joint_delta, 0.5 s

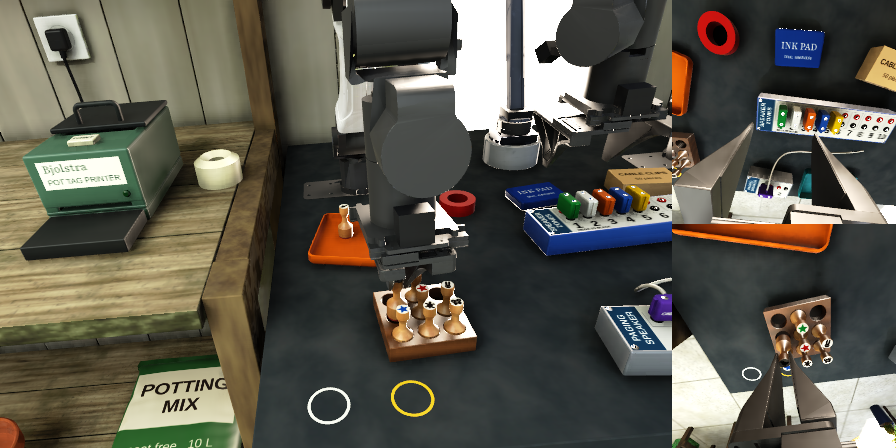R joints 1 26 83 65 89 -3, 430 -291 73, 11 2 -99, -7 100 2, 13. L joints 52 35 58 88 90 52, 268 -28 121, -2 2 -100, 1 100 2, 75. Camera 808 -351 369, -86 1 -51, 5 100 -7

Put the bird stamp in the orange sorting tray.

R498407528552500498490
